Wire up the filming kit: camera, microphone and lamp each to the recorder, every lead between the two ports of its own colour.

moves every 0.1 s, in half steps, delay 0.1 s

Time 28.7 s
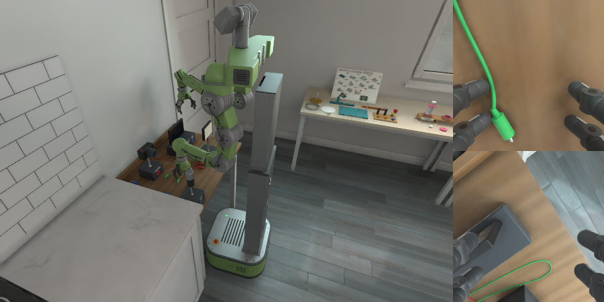C537 R427717666504600506581493558092t518446647i518554647m482554647r482446646e488667620 L434773544500600500586500449073t519545646i518455646m482455646r482545647e497704500

L457472520500498500500
L435480528
L426492531
L430500529
L445506524
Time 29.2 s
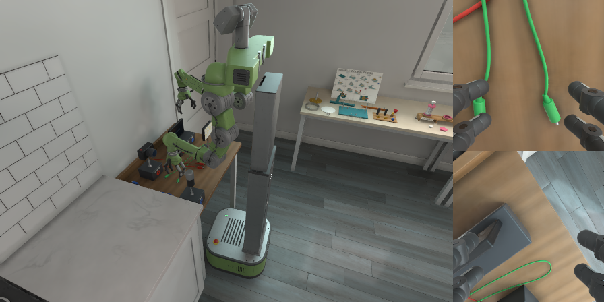C537 R427717666504600506581493558092t518446647i518554647m482554647r482446646e488667620 L419768550500600500587500450073t519545646i518455646m482455646r482545647e485704508

L471516512
L493524503
L502526497
L502520497
L504512498
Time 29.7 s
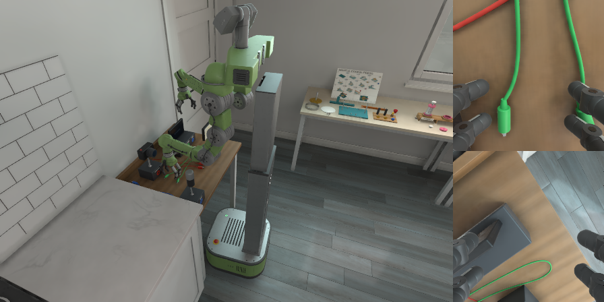C537 R428717666504600507581493558092t518446647i518554647m482554647r482446646e488667620 L413774553500600500587499450073t519545646i518455646m482455646r482545647e478703512

L507506497
L513502494
L522498491
L529498488
L529500488
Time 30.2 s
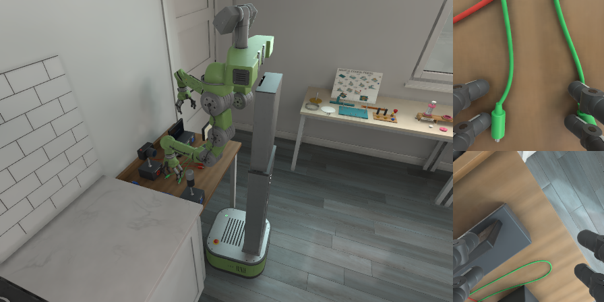C537 R427717666504600506581493558092t518446647i518554647m482554647r482446646e488667620 L416775551500600500587500450073t519545646i518455646m482455646r482545647e481704511

L520500491
L510498495
hold
L503500499
hold
